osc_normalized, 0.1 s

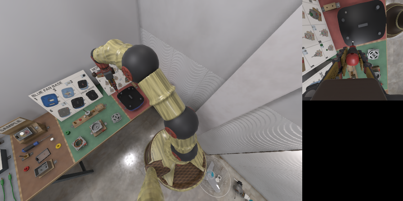R 622 293 1050, 0 0 -100, -98 -20 0, 30. Camera 41 174 1704, 47 -16 -87, -32 -95 0

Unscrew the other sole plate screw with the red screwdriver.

[0.002, -0.002, -0.014, -0.002, 0.002, -0.189, 0.98]
